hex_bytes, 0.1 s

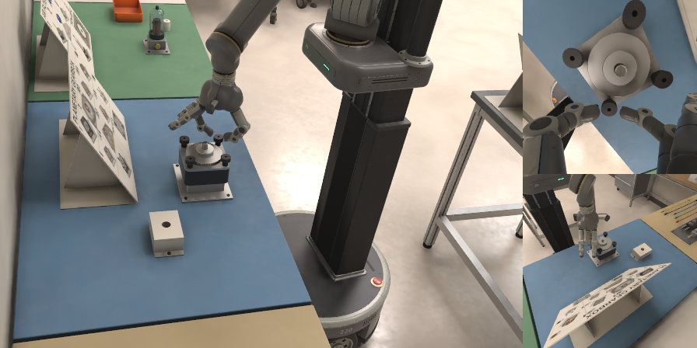R -4 925 1397, 0 100 0, -94 0 34, 30, tips 0 -28 158, 30 123 158, 0 26 161, -30 124 157. Base. Camera 1044, 7 59 80, 99 -12 0

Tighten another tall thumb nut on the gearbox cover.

8008008008007FF80DD058008267FC8008008008007D0801800800800800800800
